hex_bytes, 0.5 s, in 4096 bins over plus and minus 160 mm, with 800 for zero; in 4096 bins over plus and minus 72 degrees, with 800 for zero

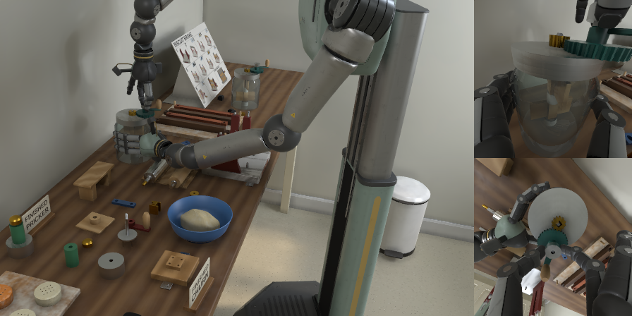R -261 600 1469, -1 100 1, -46 -1 89, 19, tips 0 -19 144, 23 98 133, 0 18 145, -23 97 134. L -294 706 1455, -68 9 72, 73 -1 69, 114, tips 0 67 146, 23 -64 147, 0 -65 147, -23 -65 147. Base. Camera 792, 3 47 88, 100 -6 0

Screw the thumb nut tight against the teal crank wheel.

7F87EE80C7FB804E22F7C8008008008007A08498007F37FC80078C84B80080080080080080036580080080080080080080080E80C800800800800800800
